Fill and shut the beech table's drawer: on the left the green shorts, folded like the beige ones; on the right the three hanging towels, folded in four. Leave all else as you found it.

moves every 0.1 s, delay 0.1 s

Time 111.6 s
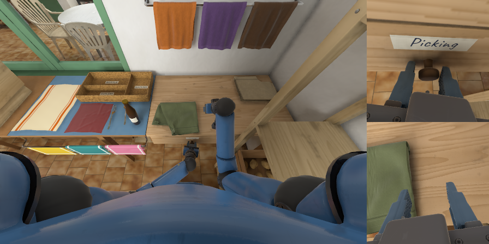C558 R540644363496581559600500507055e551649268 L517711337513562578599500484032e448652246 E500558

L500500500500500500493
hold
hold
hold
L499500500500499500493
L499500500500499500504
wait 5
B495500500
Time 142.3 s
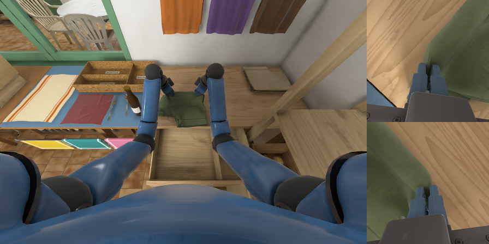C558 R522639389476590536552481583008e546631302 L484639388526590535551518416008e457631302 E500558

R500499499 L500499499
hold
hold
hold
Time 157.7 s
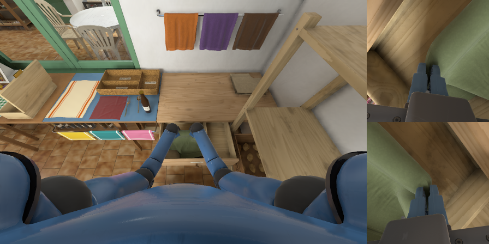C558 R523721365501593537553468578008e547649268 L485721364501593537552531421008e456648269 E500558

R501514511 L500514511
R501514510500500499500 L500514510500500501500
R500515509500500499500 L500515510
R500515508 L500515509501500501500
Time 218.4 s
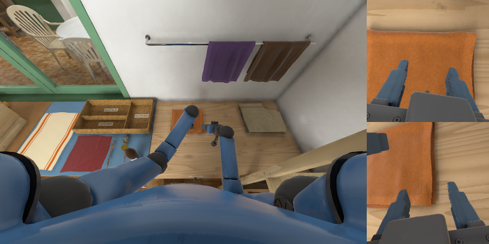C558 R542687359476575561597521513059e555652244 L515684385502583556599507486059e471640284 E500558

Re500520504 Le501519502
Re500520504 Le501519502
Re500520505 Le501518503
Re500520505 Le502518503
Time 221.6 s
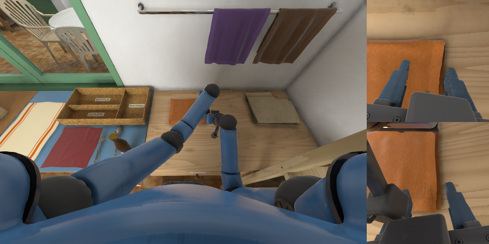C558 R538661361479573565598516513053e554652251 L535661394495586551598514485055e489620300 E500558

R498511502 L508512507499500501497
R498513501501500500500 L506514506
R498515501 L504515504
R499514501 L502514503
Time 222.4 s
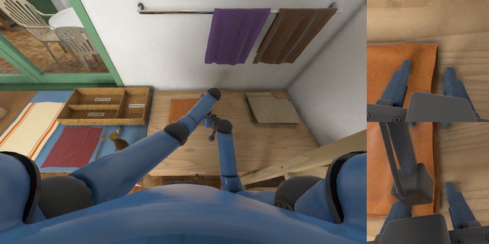C558 R537671362480572566598515513053e555652247 L538671397494586550598515485052e493612305 E500558

R500501500
hold
R500501500499500500492 L500501500500500500494
hold
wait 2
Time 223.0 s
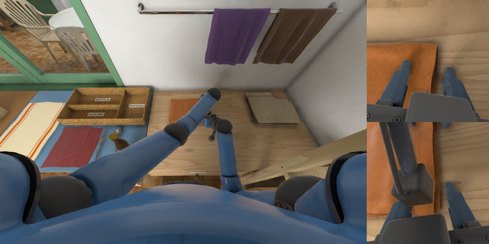C558 R537671362480572566598515513046e555652247 L538671397494586550598515485049e493612305 E500558

R500500500500500500494 L500500500500500500493
R499500500 L498501501
R497500500500500500492 L497500501500500500493
R496501500 L496501501
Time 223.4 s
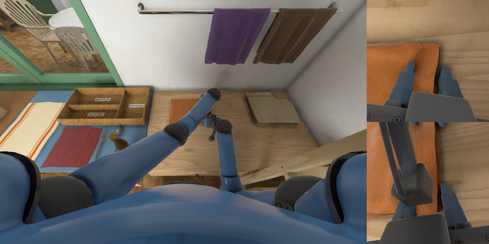C558 R537671362480572566598515513039e555652247 L538672397494587550598515485039e493612305 E500558

R496501500500500500494 L496501501500500500493
R496501499 L496501501
R496501499500500500493 L496501500500500500494
R496501500 L496501501
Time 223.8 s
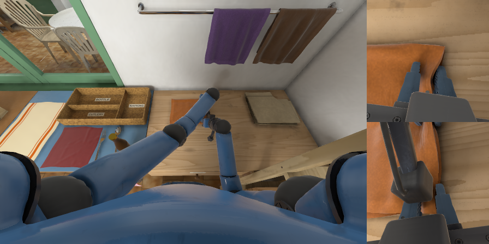C558 R536671362480572566598515513025e555652247 L537672398494586550598515485025e492613305 E500558

R497502500500500500495 L496502501500500500495
R497502500 L496502501
R496502500499500500493 L496502501500500500493
R496501500499500500493 L496501501500500500493
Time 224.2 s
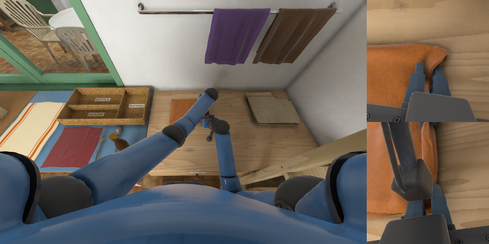C558 R534671362480572567598516513014e554652247 L535672398494586550598515485014e491614305 E500558

R497501500500500500494 L496502501
R498502499500500500494 L497502501
R498502499500500500495
R499502500499500500495
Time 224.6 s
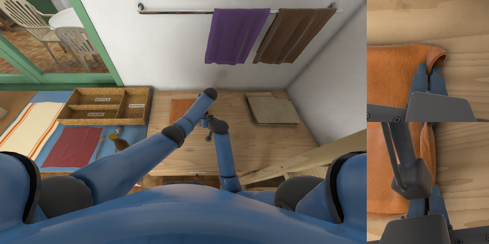C558 R533671362480572567598516513010e554652247 L534671398494586550598515485007e490615304 E500558

R500502500499500500495
hold
hold
R499499500 L499498500499500499500
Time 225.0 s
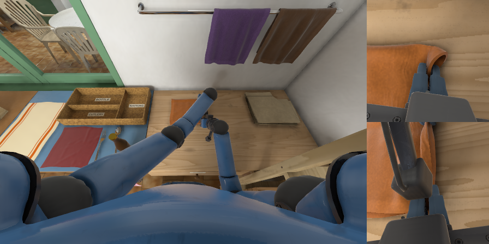C558 R533671362480572567598516513009e554652247 L534672398494586550598515485007e490615304 E500558

R498495499499500499500 L498495500499500498500
R497490499500500498500 L497491501499500497500
R497486499500500498500 L496487501499500496500
R495484499500499498500 L495484501499500495500
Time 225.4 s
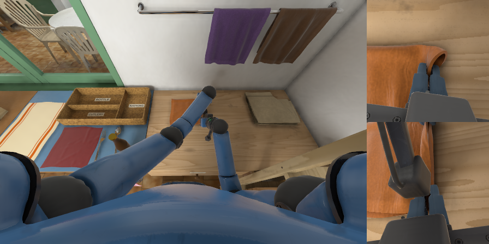C558 R532668361481572567598514513009e554652247 L533669398497587549598512485007e489617304 E500558

R494484499500499498500 L494483501499500494500
R493484499500500497500 L493483501499500494500
R491485500500500497500 L492484502499500494500
R490486500501500497500 L490485502499500493500
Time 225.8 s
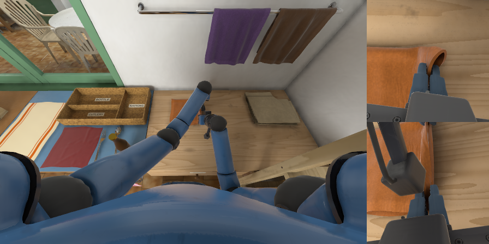C558 R529661361484573567599510513009e553652251 L530662398505588547599503484007e485620303 E500558

R490488499500500497500 L489487501499499493500
R489489499500500497500 L488488501499499493500
R488490499500500497500 L488489502499500493500
R488492499500500497500 L488491501499500493500
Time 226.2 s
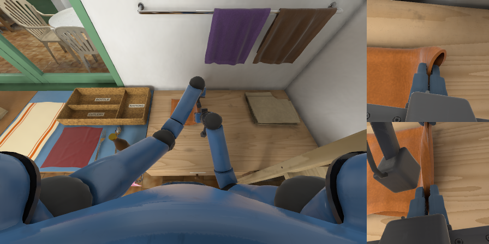C558 R525656361487573567599505513009e552651254 L525657398513588545599493485007e480623303 E500558

R488492500500500496500 L488492501499500493500
R487493500501500496500 L487492502499500493500
R486494499501500497500 L486493502499500493500
R486495499500499497500 L485494501499500493500
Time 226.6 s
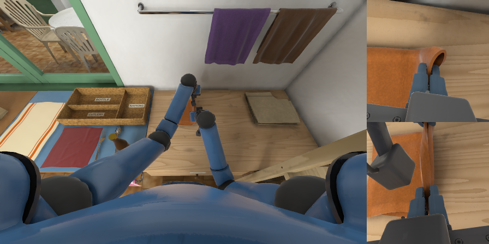C558 R519652362491573568599500513009e550651258 L520654398522587543597482485007e475625303 E500558

R486496499500499496500 L486494501499500493500
R486498499500500496500 L486496502499500493500
R485500499500500496500 L485499502499500493500
R485501499500500496500 L485500501499500493500
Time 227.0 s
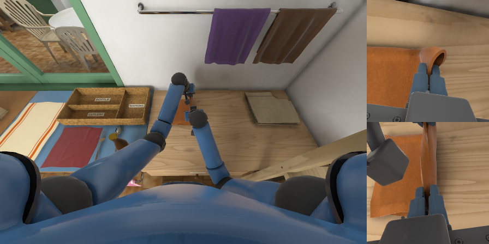C558 R514651362495573568599495513009e547650261 L514652398530586541595474486007e469627303 E500558

R485502499500500495500 L485501501499500493500
R485504499501500495500 L486503502499500493500
R485505499501500495500 L486504502499500492500
R486506499500500495500 L485505501499500492500
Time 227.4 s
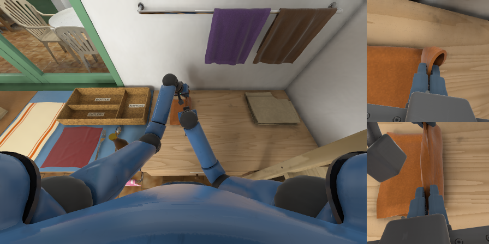C558 R506652362501572569598487513008e544650262 L507654398540583539592462486007e464630302 E500558

R486507499500500495500 L485506501499500493500
R485508500500499495500 L485507502499500494500
R485510500500499495500 L486508502499500494500
R487511499501500495500 L487509502500500494500
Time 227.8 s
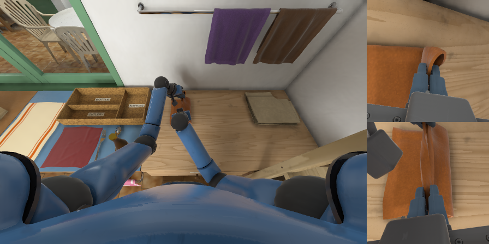C558 R500655362506571570597479513008e540649264 L501657399548579537587453487007e458632301 E500558

R489510499501500495500 L489509501500500495500
R492508499500500496500 L491507501499500496500
R495506499 L494505501
R497503499500500499500
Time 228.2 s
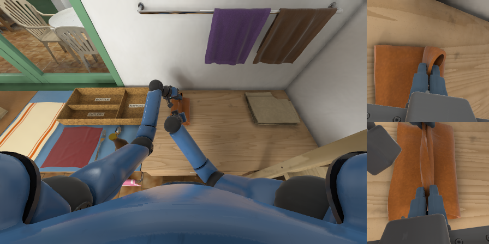C558 R496659362511570571595473512007e538648265 L497660399553577536584448487007e455633300 E500558

hold
hold
hold
R496503499 L495501502501500498500
R491506499 L491504502
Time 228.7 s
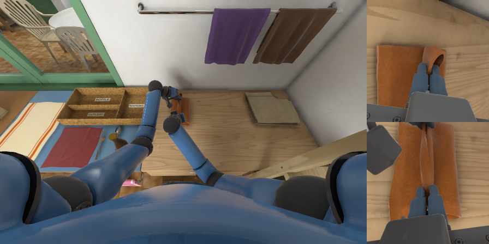C558 R495660362511570571595472512007e537648265 L496661399553577536584447488007e454633300 E500558

R488507500 L488506501500500498500
R487508499499500499500 L487507501500500497500
R488508499 L488507501500500497500
R491508499500499499500 L491507501
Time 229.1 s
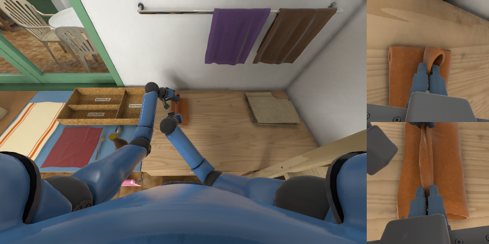C558 R490662362512570570595471512007e535647266 L491664399556575536582444487007e452634299 E500558

R494507499 L493505502500499499500
R496505499500500500513 L496503501500499499513
L498501501
R499501499
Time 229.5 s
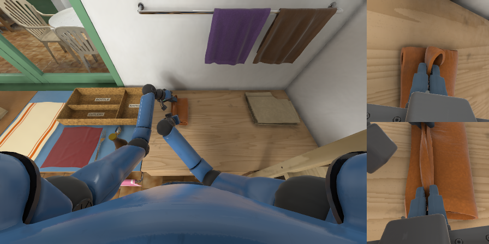C558 R487665362512569571595470512007e534647266 L488666399557574536581443488007e450634299 E500558

hold
hold
hold
hold
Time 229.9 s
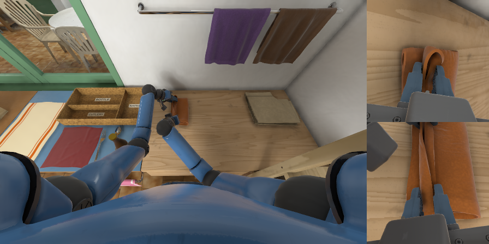C558 R487665362512570571595471512020e534647266 L488666399557574536581443488020e450634299 E500558

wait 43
R500500500500500500514 L500500500500500500514
R499499500 L499499500
R498498500500500500516 L497498500500500500516
R498497500 L495498500
R497496500 L494497500
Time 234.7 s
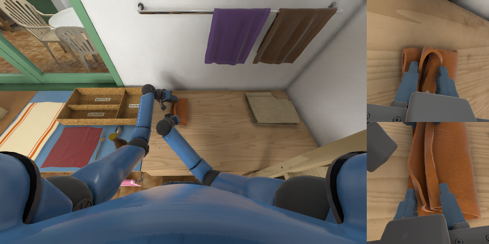C558 R487665362512570571595471512036e533647266 L487666399557574536581443488036e450634299 E500558

R496494500 L493494500
R496492499 L493491500
R497488500 L495488500
R498485500 L497485500
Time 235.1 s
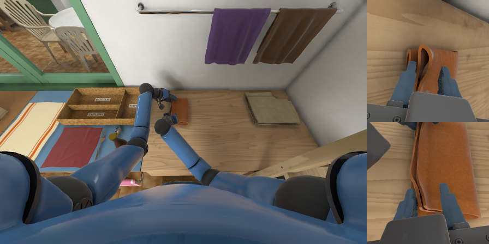C558 R485663362512570571595471513036e532646267 L485664399557573536581443488036e448634299 E500558

R500483500 L500483499
R502483500 L502483499
R502490500 L503489500
hold
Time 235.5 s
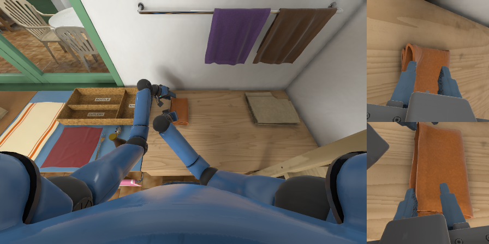C558 R485656362512570571595471513036e530645269 L484658399557574536581443488036e448633301 E500558

hold
hold
R500499499
R500496499 L500497500
R500492500e499494501 L500492500e500494501
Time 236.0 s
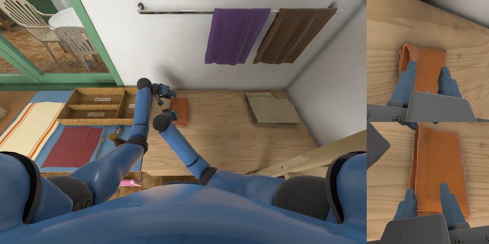C558 R485655362512570571595471512036e530645269 L484656399557574536581443488036e449633301 E500558

R500487500e500487501 L500486499e500487500
R500482500e500481500 L500481499e500481500
R500477499e500479500 L500477499e500479500
R500473500e499478502 L500473500e500478502
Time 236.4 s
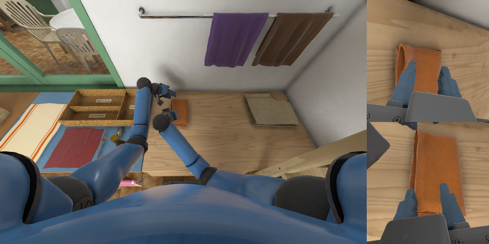C558 R485654362512570571595471513036e530645269 L484655399557574536581443488036e449633301 E500558

R500475500e499479502 L500475500e500479501
R500478500e499480501 L500479500e500480500
R500481500e500480500 L500482500e500481500
R500481500e500480500 L500481500e500480500
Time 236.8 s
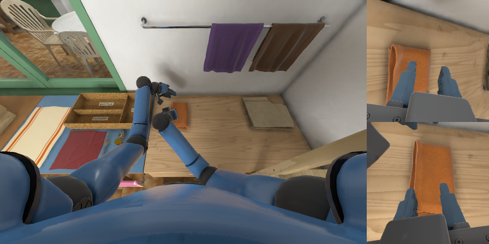C558 R485652362512570571595471513036e529645270 L484653399557574536581443488036e449633301 E500558

R500480500e500480500 L500479499e500480500
R500480499e500480500 L500480499e500480500
R500480499e500480500 L500480500e500480500
R500479500e500480500 L500480500e500480500
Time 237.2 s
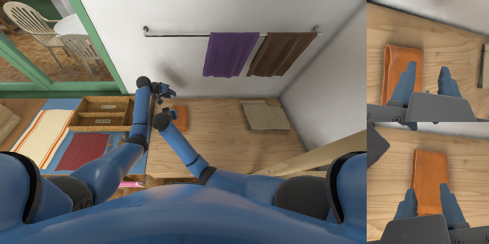C558 R485652362512570571595471512036e529645270 L484653399557574536581443488036e448633301 E500558

R500480500e500480500 L500481500e500480500
R500481500e500480500 L500481500e500480500
R500480500e500480500 L500479500e500480500
R500479500e500480500 L500479500e500480500
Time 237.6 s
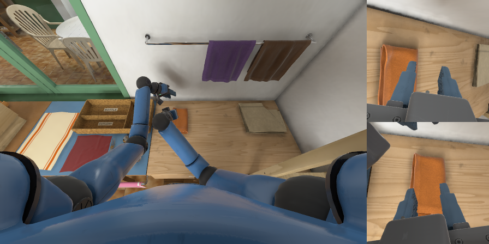C558 R485653362512570571595471513036e530645269 L484654399557574536581443488036e449633301 E500558

R500480500e500480500 L500480499e500480500
R500480500e500480500 L500480499e500480500
R500480500e500480500 L500480500e500480500
R500481499e501480499 L500481500e500480500
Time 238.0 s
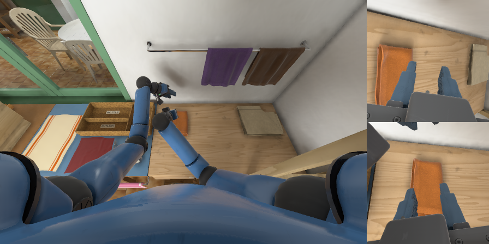C558 R485652362512570571595471513036e529645270 L484654399557574536581443488036e448633301 E500558

R500485499e502481498 L500484500e500480499
R500490500e502485498 L500490500e500485499
R501495500 L501495500
hold
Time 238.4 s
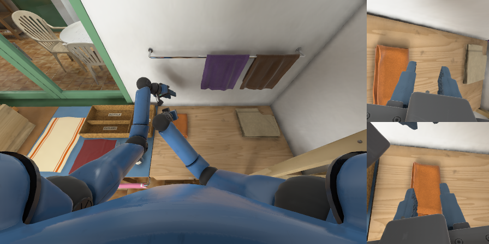C558 R485654362512570571595471513036e530645269 L484655400557574536581443488036e448633301 E500558

R500499500 L500499500
hold
hold
hold
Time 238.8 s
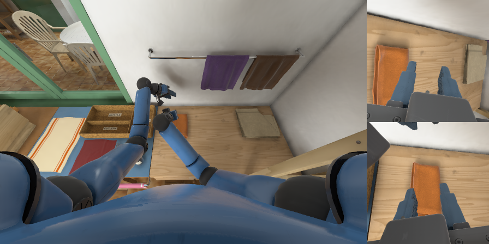C558 R485654362512570571595471513036e530645269 L484655399557574536581443488036e449633301 E500558

B503506493
B511517478
B519528463
B523534456
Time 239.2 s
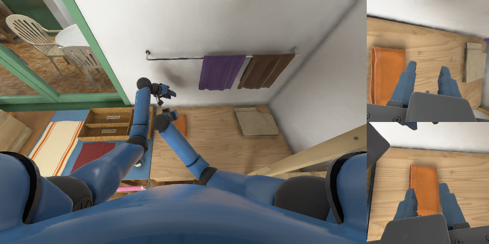C558 R484653363512569571595471512036e529645270 L484654400557574536581443487036e447633301 E500558

B522533458
B517524469
B508510486
hold
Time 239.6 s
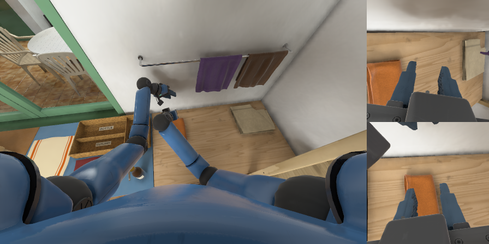C558 R486655361513570570595470513036e534645266 L486656399558573536581442488036e452633298 E500558

hold
hold
hold
hold
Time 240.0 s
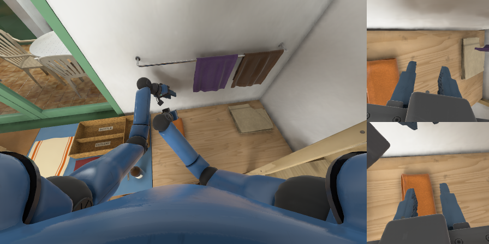C558 R484654363512570571595471512036e528645271 L484654400557574536581443488036e446633303 E500558

hold
hold
hold
hold
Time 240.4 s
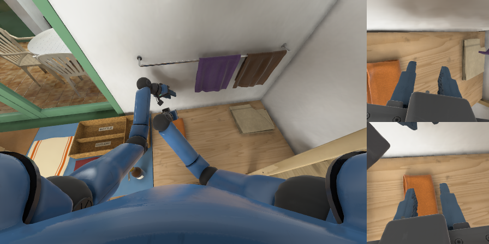C558 R485654362512570570595470513036e531645268 L485656399558573536581442488036e450633300 E500558

R508498499501499501500 L503498497501499500500
R513498501501498502503 L501499497502498499503
R520497503501497504500 L502500497502498498500
R527495504502496505504 L503500496503497498500
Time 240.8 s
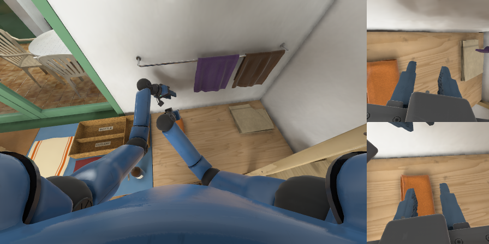C558 R489653363509569572595473514036e532646268 L485655399557572538581442488036e448634300 E500558

R534495504502496505500 L506499495504496498500
R538494504502495506500 L507498493505495497500
R539494505503495507500 L507497493505495497500
R538495506503495507504 L506498493505495497503
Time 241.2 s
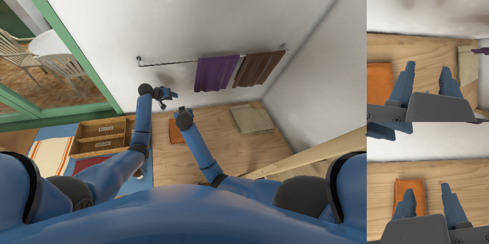C558 R502652364499568573596480520040e542649263 L487655396558568545579440490039e449638293 E500558

R536495507503495507500 L506498495505496497500
R534496507502495507500 L506499496505496497500
R534497508502494506500 L506499496505495497500
R534496508503495506505 L507499496505495497503
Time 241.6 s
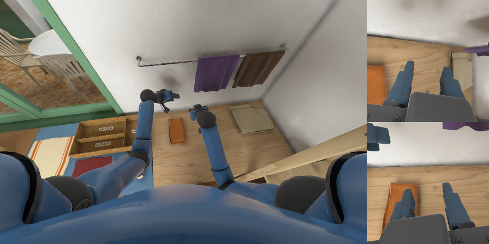C558 R520649367484564575596491528044e550651257 L490654394557561555577437491042e450642286 E500558

R532497508503495507500 L508497497505495497500
R531498508503495507500 L507497498505496497500
R530498509504495506500 L507498499507498498500
R528498511504495505500 L507498500509500500503
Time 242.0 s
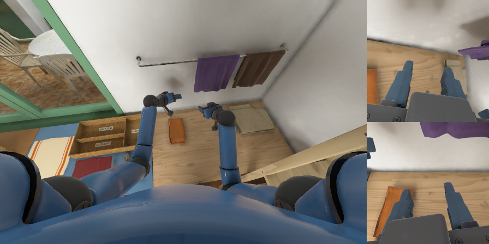C558 R534648371472558577594499535049e554651255 L493653393555554564575434490045e451645280 E500558

R528499512505495505500 L507498500510502502500
R530499511506495505503 L507498500511504503500
R531499511507495505500 L508498500512505504500
R531499512507495505504 L508498500512505504503
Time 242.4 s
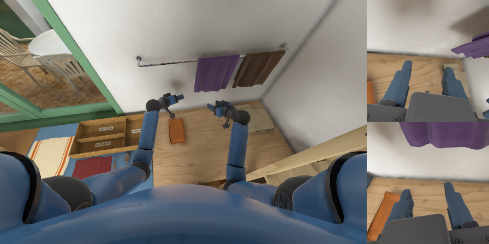C558 R548648376461549578590503543049e557651257 L496652393556545569576439477048e452646276 E500558

R531500512506495504500 L508497500512504504500
R530501512506495504500 L508497500512504504500
R529500513507495505500 L507498500512505504500
R529501514507495505503 L507498500512505503503
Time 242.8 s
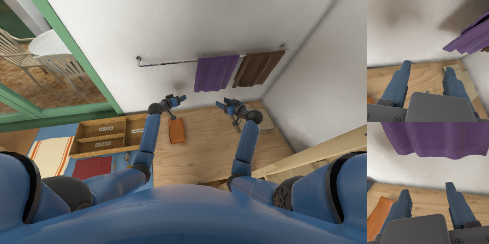C558 R561648381452538579586504551053e561650263 L500651393559535573578450462051e452647274 E500558

R528501514506495504500 L508498501512504503500
R526501514506495504500 L509497501512504504500
R524502514506495505500 L509497500512505504500
R523502515506495505500 L510498500512505503504
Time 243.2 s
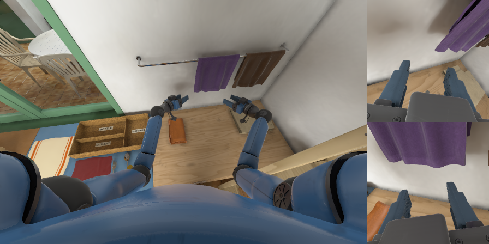C558 R573649388443526578581505558056e569647271 L504650393562525574577463448054e452648272 E500558

R520502516506495504500 L510498501512504503500
R517502517506495504503 L511497501512504504500
R514502518506495505500 L512497501512505504500
R511502518506495505500 L513498501512505504500
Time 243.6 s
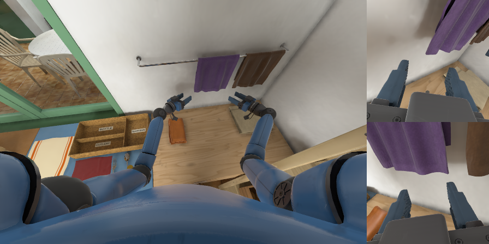C558 R582649395435514575576504565056e577641281 L508649394566515573574477437058e453648272 E500558

R507503518506495504500 L514499503511504503500
R500503520506496503500 L516500505510503503503
R486504523506498502500 L521503515508502502500
R475505525505500501500 L525506525506501501500
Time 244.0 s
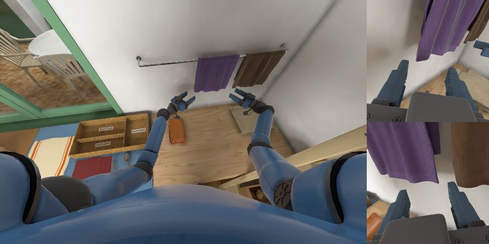C558 R583650404430502571571502570059e584632294 L515649396570507571572492431058e454647275 E500558

R474504524 L524505526
R478502521 L520503522
R484500516 L515501515
R489499510 L510499510
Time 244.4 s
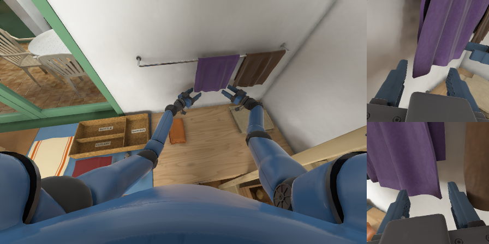C558 R573652414430500571571500570059e583625303 L526651406570504571571494430061e460641287 E500558

R495499504 L505499504
hold
hold
L500499500
